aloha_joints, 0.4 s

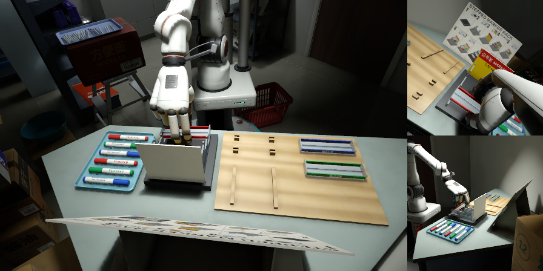R joints 19 -9 124 6 34 -29, 549 -115 72, 1 3 -100, 99 -16 0, 41, tips 22 35 176, 34 98 178, 9 98 178, -14 61 80, -31 59 72. Torso joints 340. Base. Camera 1128 -48 593, -73 -2 -69, 4 100 -7
[0.335, -0.159, 2.157, 0.107, 0.602, -0.499, 0.30, 0.022, 0.035, 0.176, 0.034, 0.098, 0.178, 0.009, 0.098, 0.178, -0.014, 0.061, 0.080, -0.031, 0.059, 0.072, 0.340, 0.000, 0.000, 0.000]

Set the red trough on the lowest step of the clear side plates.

[0.334, -0.145, 2.168, 0.130, 0.572, -0.508, 0.20, 0.024, 0.044, 0.175, 0.034, 0.094, 0.177, 0.009, 0.093, 0.177, -0.014, 0.062, 0.079, -0.031, 0.059, 0.072, 0.340, 0.000, 0.000, 0.000]
